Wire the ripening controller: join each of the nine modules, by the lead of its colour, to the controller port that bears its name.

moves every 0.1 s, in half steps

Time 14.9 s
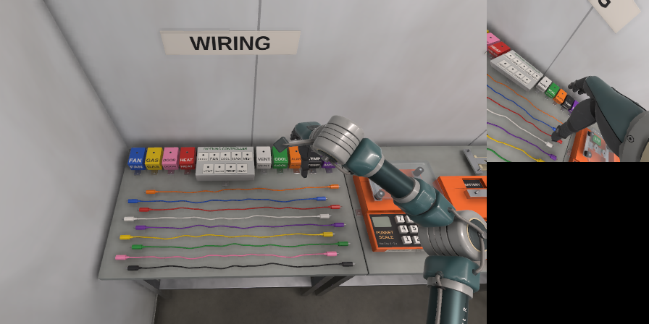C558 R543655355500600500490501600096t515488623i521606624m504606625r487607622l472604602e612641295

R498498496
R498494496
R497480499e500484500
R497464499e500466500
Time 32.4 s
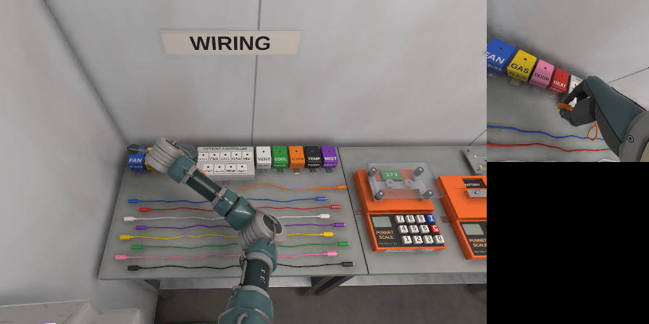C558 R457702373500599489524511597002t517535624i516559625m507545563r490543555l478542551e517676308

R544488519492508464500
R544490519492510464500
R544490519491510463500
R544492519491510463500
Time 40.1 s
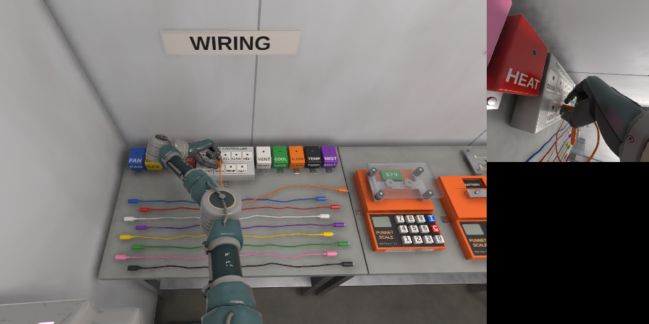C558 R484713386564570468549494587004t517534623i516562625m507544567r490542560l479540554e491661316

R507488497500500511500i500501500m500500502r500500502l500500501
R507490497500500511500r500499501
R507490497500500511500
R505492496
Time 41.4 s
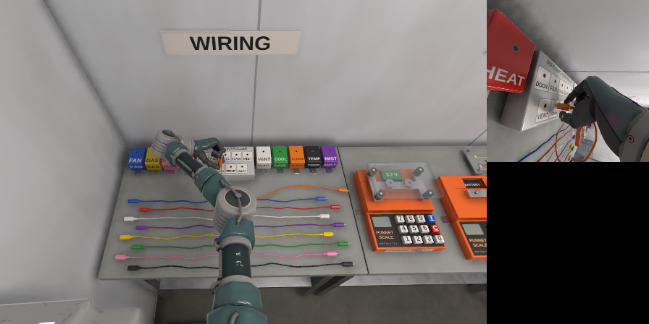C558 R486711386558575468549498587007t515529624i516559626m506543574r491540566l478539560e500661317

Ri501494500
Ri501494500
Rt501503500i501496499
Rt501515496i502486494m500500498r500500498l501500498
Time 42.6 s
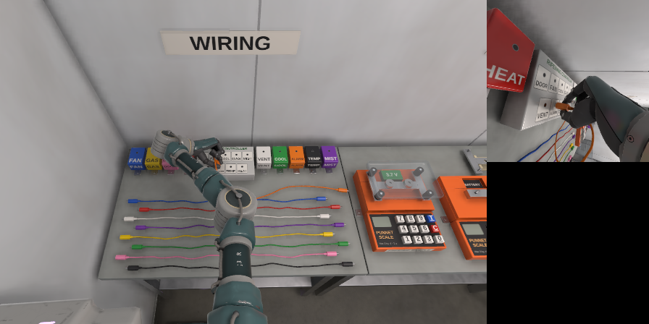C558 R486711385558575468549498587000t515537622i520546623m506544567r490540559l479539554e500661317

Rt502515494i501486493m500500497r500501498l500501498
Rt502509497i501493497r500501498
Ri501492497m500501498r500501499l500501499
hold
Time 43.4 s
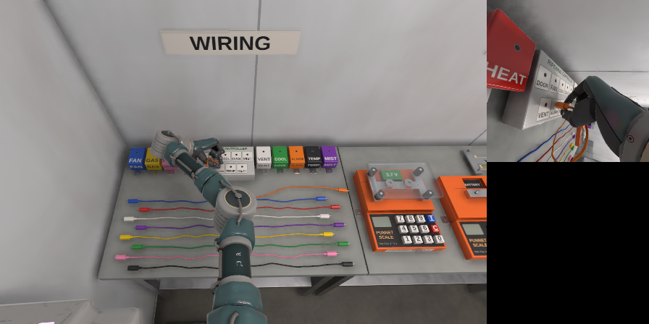C558 R486711385558575469549498587002t515533624i516557625m506543568r491540563l479539555e500661317

Rt500492501m500500503l500500503
Rt500496500m500500502r499500502l500500502
Rt500499500m500500502
Rm500500502r500500501l500500502
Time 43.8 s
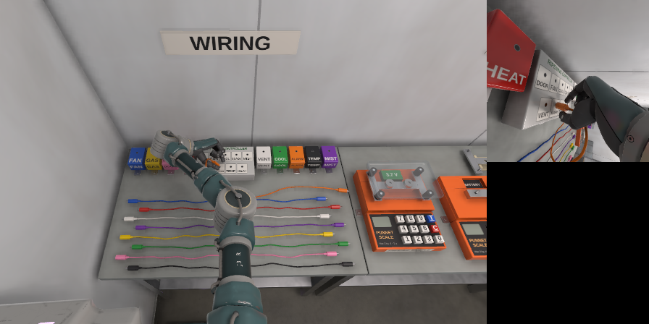C558 R486711385558575469549498587011t515528624i515564625m506543571r490540566l478539558e500661317

Rm500500502
Rm500500502
Rm500500502
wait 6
R492500501
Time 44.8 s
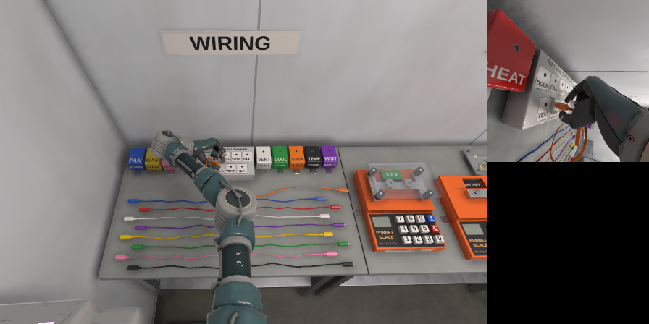C558 R486711385558575468549498587010t515528624i515565625m506543574r490540566l478539559e500661317

R486500503
R483498505
R486498503
R491498499
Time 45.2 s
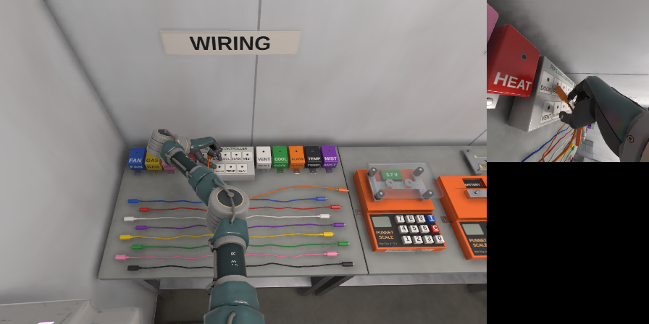C558 R483712387558575468549498587010t515528624i515565625m506543574r490540566l478539559e495660317

R497500497
hold
hold
hold
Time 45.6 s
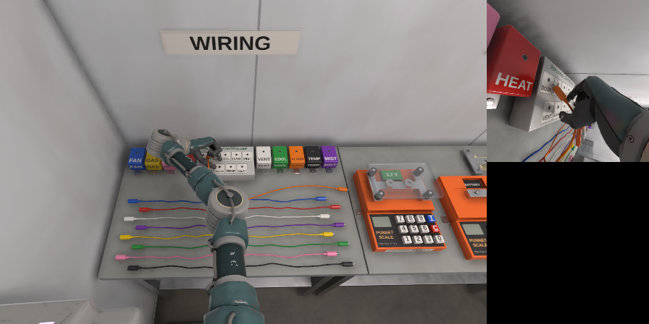C558 R483712387558575469549498587010t515528624i515565625m506543574r490540566l478539559e495660317

hold
hold
hold
hold
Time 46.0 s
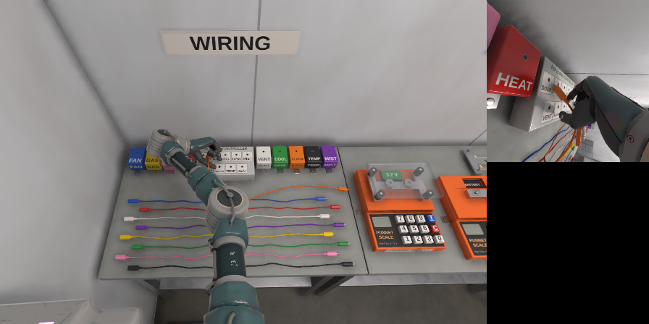C558 R483712387558575469549498587010t515528624i515565625m506543574r490540566l478539559e495660317

hold
hold
R492488501t500499500i500502500
R485478506
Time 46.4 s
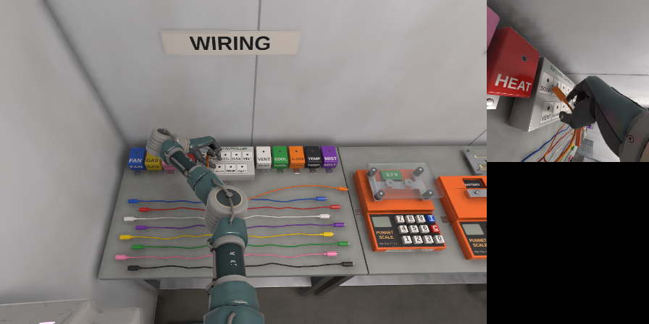C558 R482710387558575468549498587011t515528624i515566625m506543574r490540566l478539559e494660317

R479474506e474474504
R481474506e474468506
R481472506
R481472506
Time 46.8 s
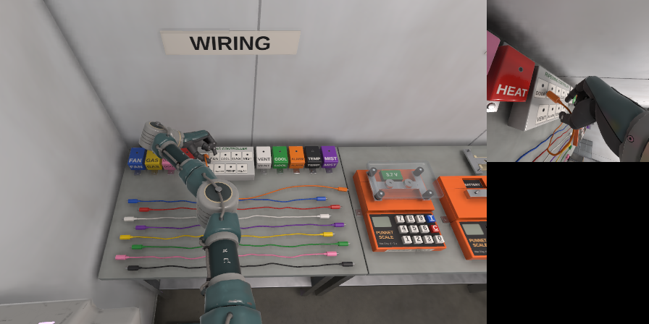C558 R478705389558575468549498587012t515527624i516566625m506543574r490540566l478539559e490654318

R481474506
R481474506
R484476504
R486480503
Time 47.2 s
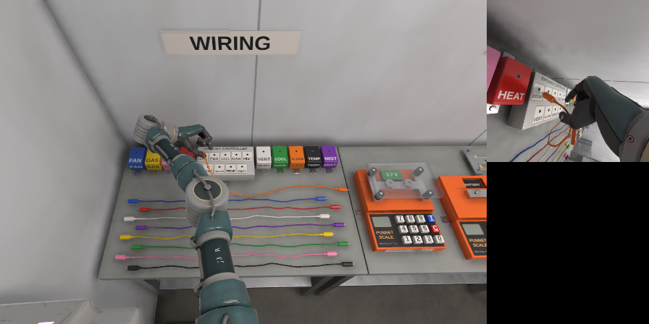C558 R475700391558575468549498587012t515527624i516566625m506543574r490540566l478539559e484651318

R492488501
hold
hold
R500498496
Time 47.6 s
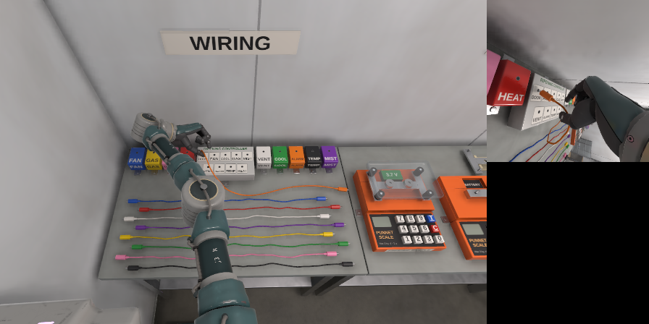C558 R474699391558575469549498587012t515527624i516566625m506543574r490540566l478539559e482650318

hold
hold
R498506486
R498512475
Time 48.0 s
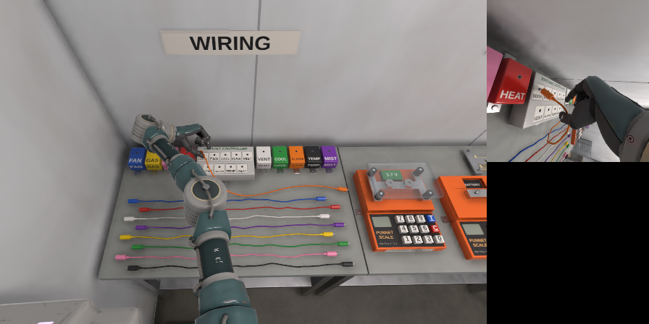C558 R474700390558575469549498587012t515527624i516566625m506543574r490540566l478539559e483651318

R499516470
R496516469
R493518468e518508501
R492516469e514500503
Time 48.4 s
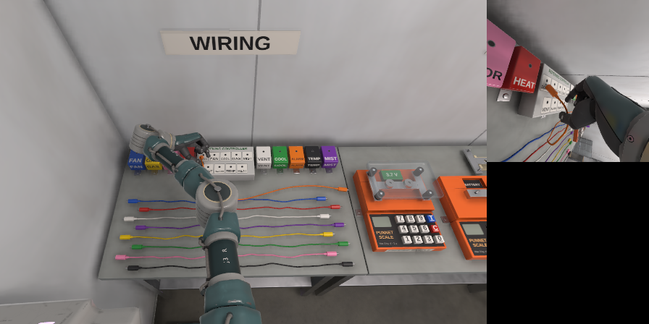C558 R473704384558575469549498587012t515527624i516566625m506543574r490540566l478539559e489654318

R485512474
R478508477
R471506482
R466502486
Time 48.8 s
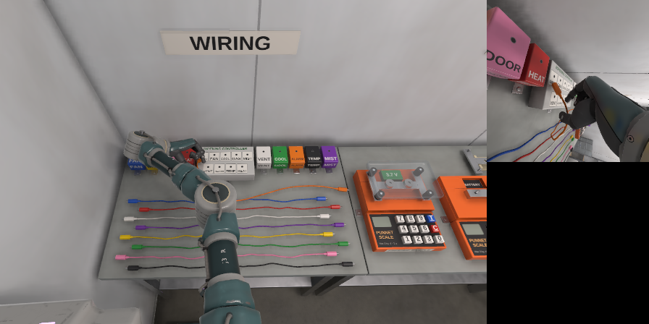C558 R468706380558575469549498587012t515527624i516566625m506543574r490540566l478539559e489655318

R465498488
R467498492
R469498493
R474498494
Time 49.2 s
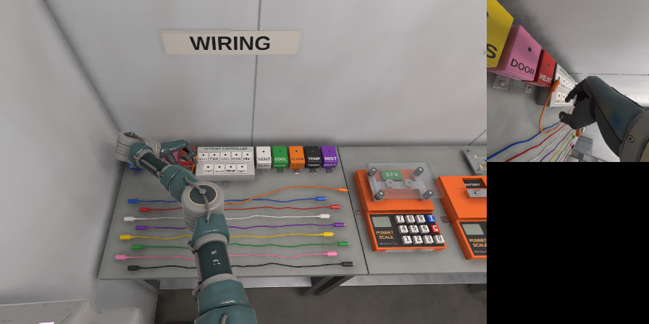C558 R461706379558575468549498587012t515527624i516566625m506543574r490540566l478539559e482655317

R484498493
R494498496
hold
hold
hold
